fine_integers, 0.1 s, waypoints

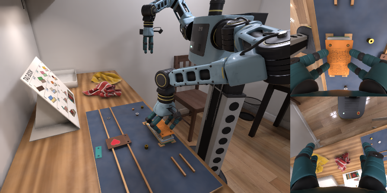R 353 -210 294, 0 0 -100, 0 100 0, 112, tips 19 -66 131, 19 66 131, -19 66 131, -19 -66 131. L 331 303 50, 0 1 -100, 94 34 0, 42, tips 19 30 114, 19 -28 113, -19 -28 114, -19 30 114. Base. Camera 454 801 440, -8 -90 -43, -100 8 2
35303,-20968,29405,3,-31396,-16,11170,1858,-6584,13116,1857,6569,13122,-1857,6569,13122,-1857,-6568,13122,33094,30266,5037,-17964,-25693,-103,4195,1857,2977,11446,1857,-2838,11338,-1857,-2850,11360,-1857,2964,11446,0,0,0

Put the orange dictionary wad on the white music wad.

35309,-21039,29378,4,-31406,-20,11170,1858,-6583,13117,1857,6567,13123,-1857,6567,13123,-1857,-6567,13123,33081,30239,3944,-18123,-25679,-23,2716,1857,1580,10847,1857,-839,10339,-1857,-753,10162,-1857,968,10541,26,-27,4
